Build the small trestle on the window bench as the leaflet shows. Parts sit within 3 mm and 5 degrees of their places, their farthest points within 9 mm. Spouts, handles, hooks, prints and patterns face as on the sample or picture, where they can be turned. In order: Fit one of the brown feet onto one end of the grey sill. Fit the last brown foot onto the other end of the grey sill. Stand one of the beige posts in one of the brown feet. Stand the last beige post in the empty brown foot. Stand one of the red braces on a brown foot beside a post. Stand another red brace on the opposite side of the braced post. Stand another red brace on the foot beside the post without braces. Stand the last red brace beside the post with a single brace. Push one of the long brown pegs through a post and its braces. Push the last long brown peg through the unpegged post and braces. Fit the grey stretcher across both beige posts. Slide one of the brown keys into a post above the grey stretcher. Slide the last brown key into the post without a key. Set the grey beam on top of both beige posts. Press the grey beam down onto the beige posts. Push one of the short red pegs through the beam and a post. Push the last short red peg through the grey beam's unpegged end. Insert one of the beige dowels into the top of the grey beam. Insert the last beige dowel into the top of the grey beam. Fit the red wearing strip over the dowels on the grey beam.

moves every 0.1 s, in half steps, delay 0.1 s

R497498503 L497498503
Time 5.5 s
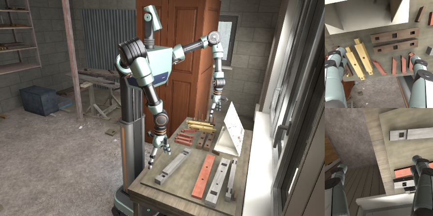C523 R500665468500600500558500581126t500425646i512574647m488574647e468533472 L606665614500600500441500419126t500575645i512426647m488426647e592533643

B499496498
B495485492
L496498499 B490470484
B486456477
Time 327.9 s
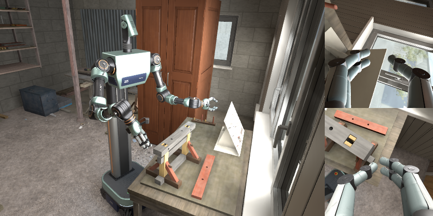C523 R485649475554584499501498400004t500489645i512509646m488510647e408632533 L615662650587516546508402519035t500527645i512475647m488474647e507657679

L497488529534512494500
L495488528536514493500
L494490527536514493500
L492492523535512496500
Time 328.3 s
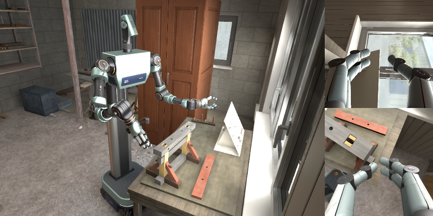C523 R485649475554584499501498400004t500489645i512509646m488510647e408632533 L615660656592501539504400492035t500527645i512475647m488474647e504657689

L492494521535512496500
L489496520537512495500
L489498520537512495500
L486500519536512498500
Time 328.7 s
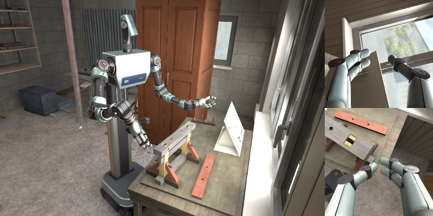C523 R485649475554584499501498400004t500489645i512509646m488510647e408632533 L613659660595488529499407464035t500527645i512475647m488474647e501655698

L486502517536512498500
L484504518536514498500
L482506519536514498500
L481508517536512498500
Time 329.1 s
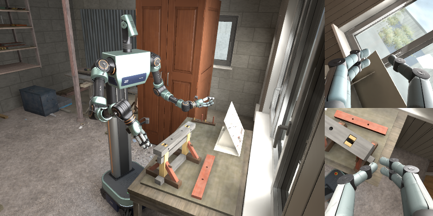C523 R485649475554584499501498400004t500489645i512509646m488510647e408632533 L610660663597481515493419441035t500527645i512475647m488474647e499652709

L479514518536512498500
L477518518537514499500
L475522522537514499500
L475524522535512500500
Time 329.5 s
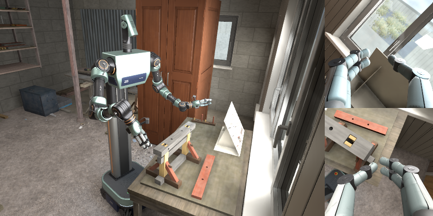C523 R485649475554584499501498400004t500489645i512509646m488510647e408632533 L605664666597478500486439422035t500527645i512475647m488474647e496648719

L473530523535514500500
L470536526535514500500
L467542529536514502500
L464548533536514502500
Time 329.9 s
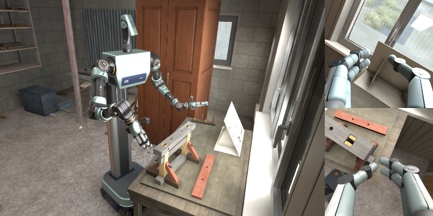C523 R485649475554584499501498400004t500489645i512509646m488510647e408632533 L599672671597481484478461411035t500527645i512475647m488474647e494642728

L463558540534514503500
L461570545535514505500
L460576548533512505500
L460582550531510506500
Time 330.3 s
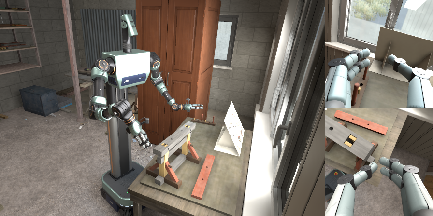C523 R485649476554584499501498400004t500489645i512509646m488510647e409632533 L591687679595489470469484406035t500527645i512475647m488474647e490638733

L463588551527510506500
L469582548520508507500
L475566539515504504500
L482546525508502503500
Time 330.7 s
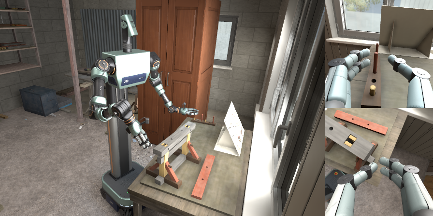C523 R485649476554584499501498400004t500489645i512509646m488510647e409632533 L584704689593498464464498407035t500527645i512475647m488474647e487641730

L491524515503502503500
L498506505
hold
hold
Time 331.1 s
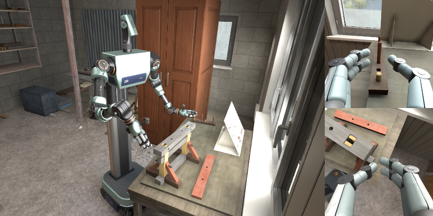C523 R485649476554584499501498400004t500489645i512509646m488510647e409632533 L583708691593500463463499407035t500527645i512475647m488474647e487642729

hold
L498498501
L497498499
hold
L497498499
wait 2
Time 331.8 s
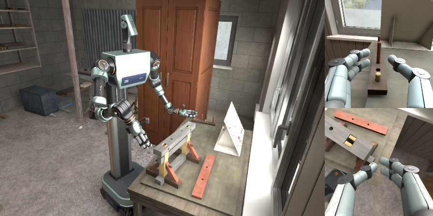C523 R485649475554584499501498400004t500489645i512509646m488510647e409632533 L583708690593500463463499407035t500527645i512475647m488474647e487642729

hold
L514498496502500499500
L530498489
L539496485501500497500
L539498485
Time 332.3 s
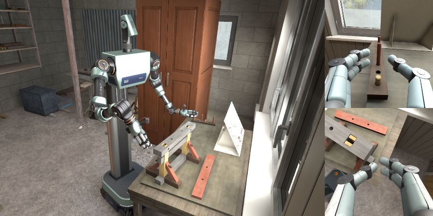C523 R485649476554584499501498400004t500489645i512509646m488510647e409632533 L587707689593500463463500407035t500527645i512475647m488474647e491643727

L534498488
L530498489t500496500i500504500m500505500
L524496490t500495500i500505500m500506500
L521498493t500495500i500505500
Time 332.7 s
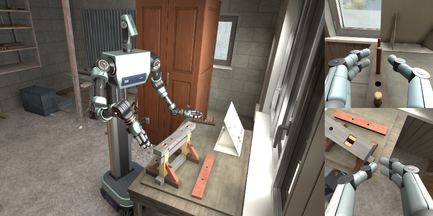C523 R485649475554584499501498400004t500489645i512509646m488510647e409632533 L595707686593499463463501407032t500525645i512476647m488477647e495645723

L514498496t500495500i500505500m500506500
Lt500495500i500505500m500506500
Lt500495500i500505500m500506500
Lt500495500i500505500m500506500
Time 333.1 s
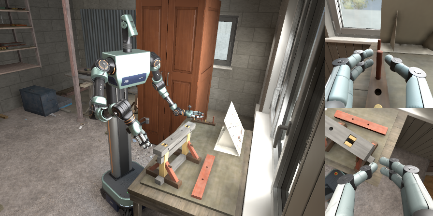C523 R485649475554584499501498400004t500489645i512509646m488510647e409632533 L598707685593499463463501407019t500519645i512482647m488484647e496645723

Lt500495500i500505500m500506500
Lt500495500i500505500m500506500
Lt500495500i500505500m500506500
Lt500501500i500505500m500501499
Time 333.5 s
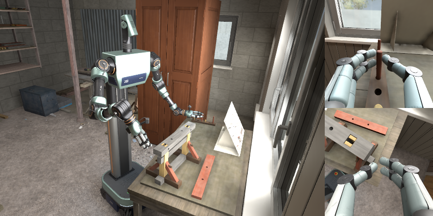C523 R485649476554584499501498400004t500489645i512509646m488510647e408632533 L597707685593499463463501407009t500514646i512488647m488489648e496645723

Lt500497498i500502499m500504498
Lt500492497i500504498m500507497
L498496501t500487495i500506497m500509497
L498478501i500507497m500509496
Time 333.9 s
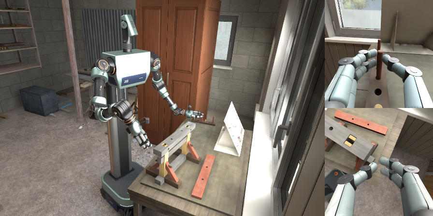C523 R485649475554584499501498400004t500489645i512509646m488510647e409632533 L597707685593499463463501407007t500514646i512489647m488490647e496645723

L500456500m500510496
L501444502497498499500i500508497
L502440506492494501500
L508442508484488503500
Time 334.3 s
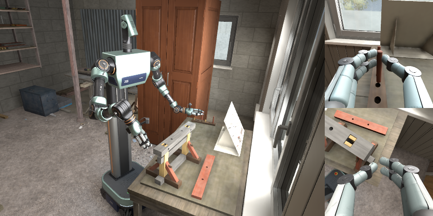C523 R485649476554584499501498400004t500489645i512509646m488510647e409632533 L598698685594499465465499406007t500513645i512489647m488490647e496638731

L510450509476482504500
L512454512471480504500
L513454514469480505500
L511456515469478505500
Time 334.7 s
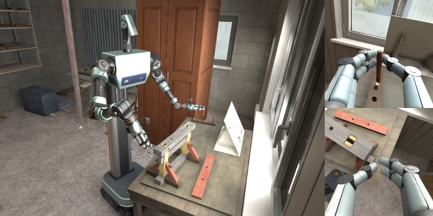C523 R485649475554584499501498400004t500489645i512509646m488510647e409632533 L600687688597497477477481405007t500513645i512489647m488490647e497634736

L509460516468476507500
L505466517468478507500
L504468515467478505500
L504472514470478506500
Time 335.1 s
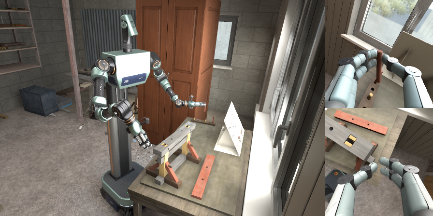C523 R485649476554584499501498400004t500489645i512509646m488510647e409632533 L603680691600499493494458409007t500513645i512489647m488490647e500630738

L503476512470478506500
L499482513468478507500
L498484512468478507500
L495488509471478508500
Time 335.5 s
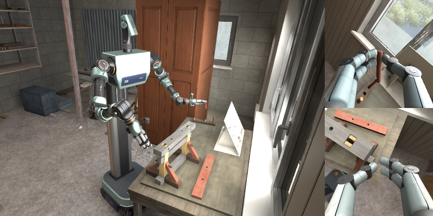C523 R485649475554584499501498400004t500489645i512509646m488510647e409632533 L603675694599505510510438422007t500513645i512489647m488490647e504627739

L494490507471478508500
L493494505469478509500
L490498502469478509500
L488500498470478511500
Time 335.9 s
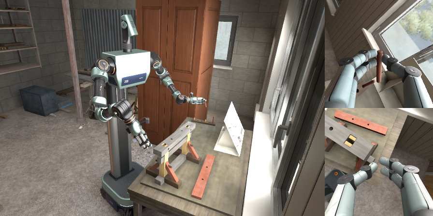C523 R485649476554584499501498400004t500489645i512509646m488510647e408632533 L602674696596515523527424441007t500513645i512489647m488490647e506627739

L488504497470478511500
L487508495470478511500
L483510492470480511500
L480512489470480511500
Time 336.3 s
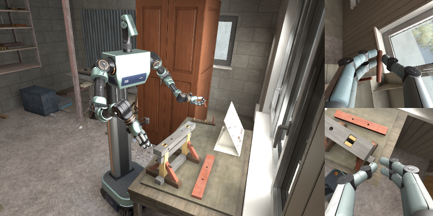C523 R485649476554584499501498400004t500489645i512509646m488510647e408632533 L600676695590529533541416465007t500513645i512489647m488490647e508628737

L480512485471480513500
L479516481471480514500
L477518477471480513500
L476520474469480513500
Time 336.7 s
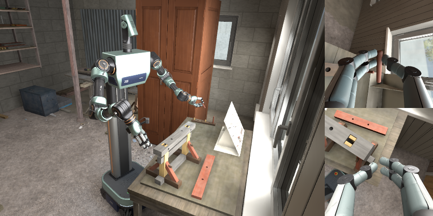C523 R485649476554584499501498400004t500489645i512509646m488510647e408632533 L595680691581545538552415490007t500513645i512489647m488490647e509631734

L474520470470482515500
L472520466470482517500
L471522463472482516500
L469522459472482516500
